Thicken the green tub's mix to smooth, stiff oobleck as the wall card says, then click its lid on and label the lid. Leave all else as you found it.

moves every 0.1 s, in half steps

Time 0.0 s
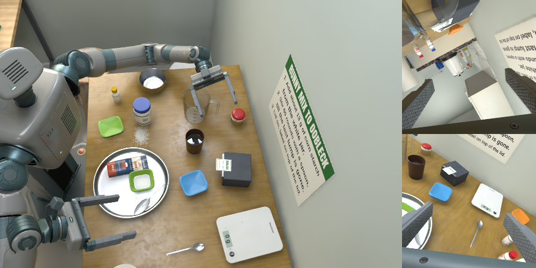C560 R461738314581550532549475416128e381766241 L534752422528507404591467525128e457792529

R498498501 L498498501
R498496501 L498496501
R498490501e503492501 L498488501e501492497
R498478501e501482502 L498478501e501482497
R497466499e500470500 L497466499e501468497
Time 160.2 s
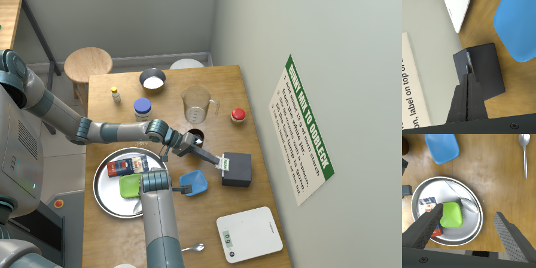C560 R479754334492597521496521402092e492668237 L535783381587542474460591512000e397783412

R449552537521380468500e514538523 L414476484500546500500
R444556542521380466460e515548535 L383488477498564498500
R438562546521380464460e518550542 L355500472498570498500e442446689
R436564547520380462460e521550550 L343504473498568500500
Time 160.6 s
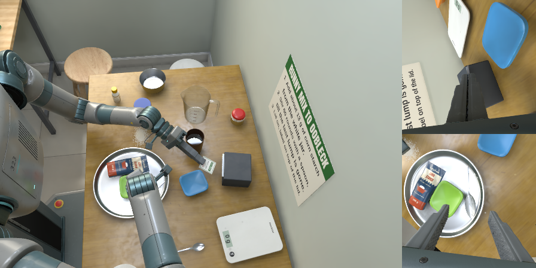C560 R470763340493596528565525428056e495676243 L518781378575542449466591524000e390778437

R436566545520382460460e520548556 L336504472498560500500e460448606
R436570541520384460460e518550559 L335506474498554500500e431438615
R441570536518396462481e514550557 L334506472496550498500
R452562527515412466500e510544543 L333504476498548498500
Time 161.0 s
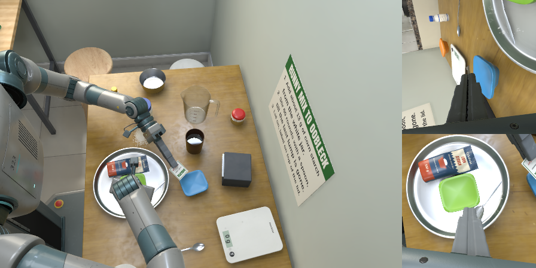C560 R460775348494594534599510489000e498684253 L491781373555542428475591533000e378768458

R467544515510444477500e505532530 L333506476498548500500
R484522506 L335506478498548500500
L341508480498548500500
L355510480498544500500
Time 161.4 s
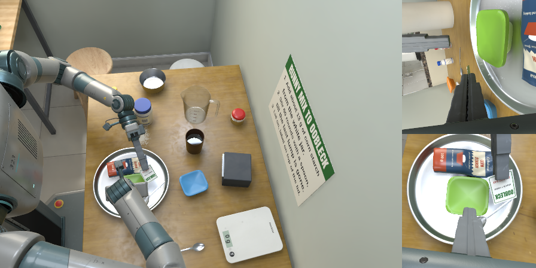C560 R456781350495593537599500514000e499688257 L463783370534541415485591538000e367759469

R500498498500500500500 L400508488498530500500
L449504493
L484502498500506500500
L496500498
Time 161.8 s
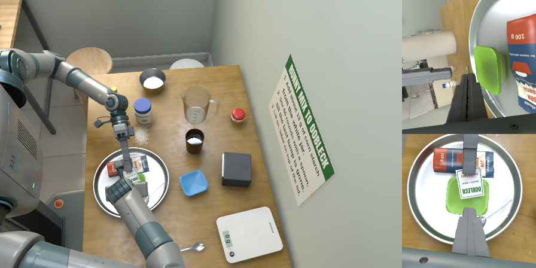C560 R456781350495593537599500514000e499688257 L450784369522540411490592539000e363756472

hold
L498498498500502500500
hold
L500500496
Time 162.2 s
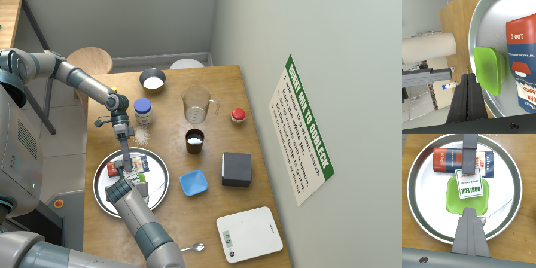C560 R456781350495593537599500514000e499688257 L450784369521540411491591539000e363756473

L499506494
R498502502 L501514490
R495510509 L501522488
R492520519 L502530484
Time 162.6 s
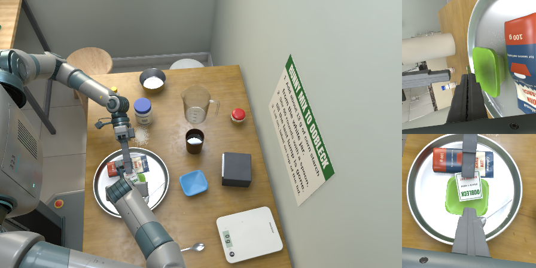C560 R456782350495593537599500514000e499688257 L451786367521540411491592539000e364757471

R491530527 L502536482
R489536533 L502536480
R489540535502500500500 L502532482
R489538529e501536530 L501522486
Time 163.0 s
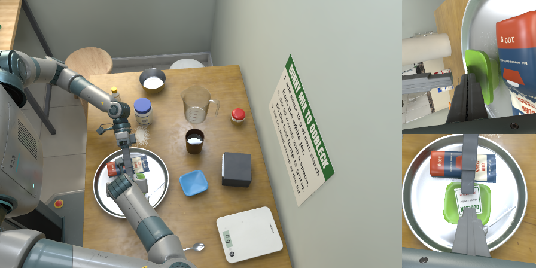C560 R454787356495593537599500514000e499695263 L451792364521540411490592539000e364761468

R494538519 L501512492
R497534508 L500506496
R496532502
R496526500
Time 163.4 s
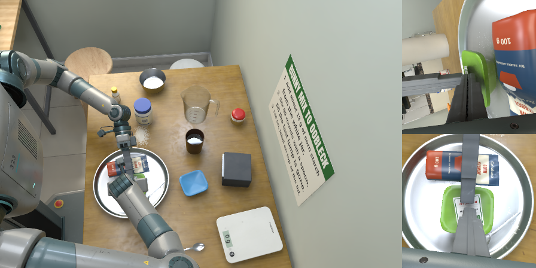C560 R454794358495593537599500514000e498701266 L452794363521540411491592539000e364762466

R498518498
R500512498
hold
hold
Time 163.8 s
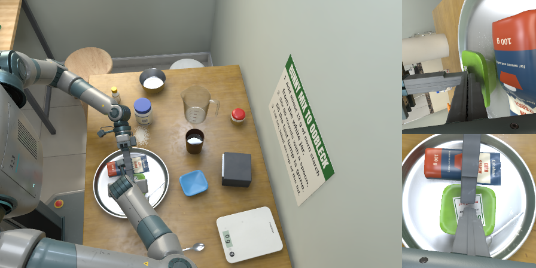C560 R454796359495592538599500514000e498703266 L452794363521540411491591539000e364762466

hold
hold
L500498498
L500498496
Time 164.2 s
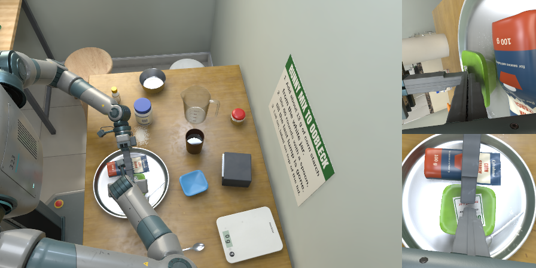C560 R454796359495592538599500514000e498703266 L452794363521540411490591539000e364762466

hold
hold
hold
L498496498500500500513
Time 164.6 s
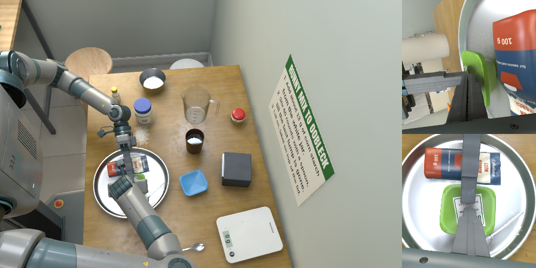C560 R454796358495592538599500514000e498703266 L452794363521540411490591539000e364762466

L498494498
L498490498
L498492500
hold
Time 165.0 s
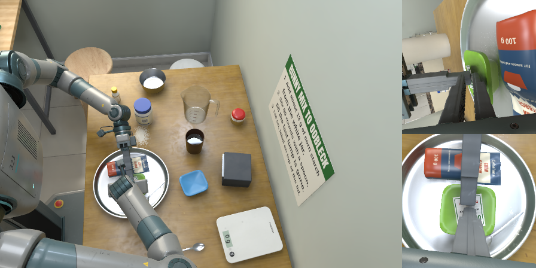C560 R454796358495592538599500514000e498703266 L451793363521540411490592539013e364762467

L498494504
L497498512
L494498521
L493498527
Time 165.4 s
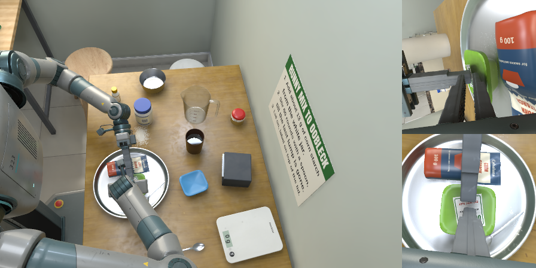C560 R454796358495592538599500514000e498703266 L451792365521540411490592539013e364761468

L491498529
L491496531
L489494535
L487476548
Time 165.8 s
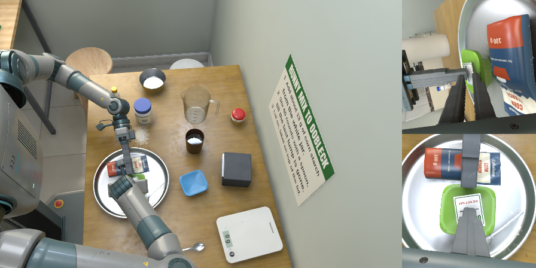C560 R454796358495592538599500514000e498703266 L450792370521540411490591539013e361757471

L484458560
L483442568
L482440566
L485452552
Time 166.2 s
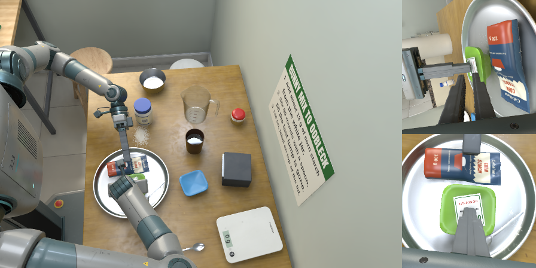C560 R454796359495592538599500514000e498703266 L447784381521541411490591539013e357748480

L489466533
L494482517
hold
hold
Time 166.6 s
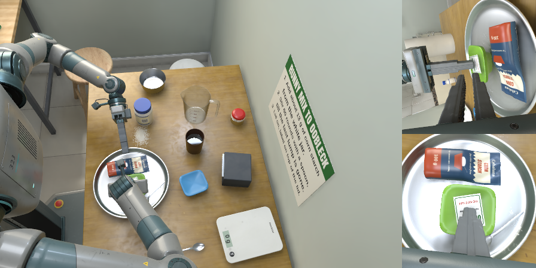C560 R454796359495592538599500514000e498703266 L446780386521540411490591539013e356743483

L500498498
hold
R498502498
R498498498
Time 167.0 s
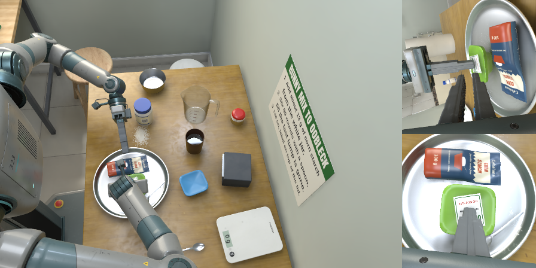C560 R454796359495592538599500514000e498703266 L446780386521540411490592539013e356743483

R498490498
R498480498496500500500
R498472500488500499500 L500494498502500500540
R498486504461500494500e514476599 L505476508502500500540
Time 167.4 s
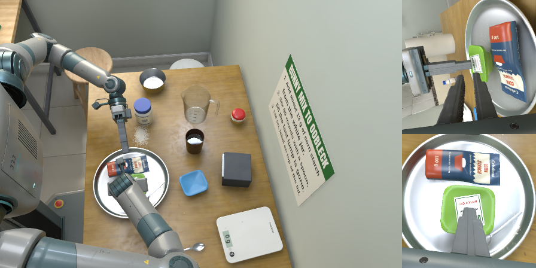C560 R454794359495593536599500514000e499700267 L446780386521540411490591539031e356743483

R499504506437500490500e503512648 L510456515500500500540
R495520507437498490500e490544644 L510454517500500500537
R492526503453498495514e484546604 L507464513
R494526499476500496500
